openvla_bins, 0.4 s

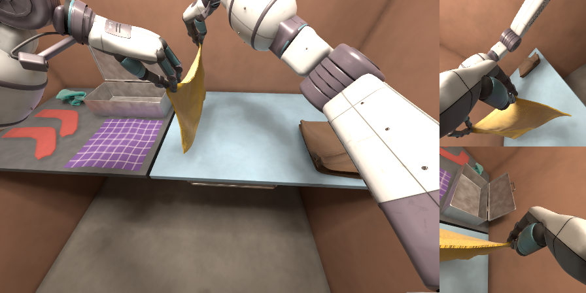R -89 -473 663, 8 25 96, -84 -50 20, 0, tips 17 58 150, 31 65 154, 5 64 153. L -138 -165 398, 23 30 93, -97 18 18, 0, tips 18 -55 151, 29 -67 154, 6 -66 154. Base. Head 3 49. Camera 1405, 0 -66 -75

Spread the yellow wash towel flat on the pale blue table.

128 128 128 128 128 128 0 128 128 128 128 128 128 128 128 128 128 128 128 128 128 128 0 128 128 128 128 128 128 128 128 128 128 128 128 128 128
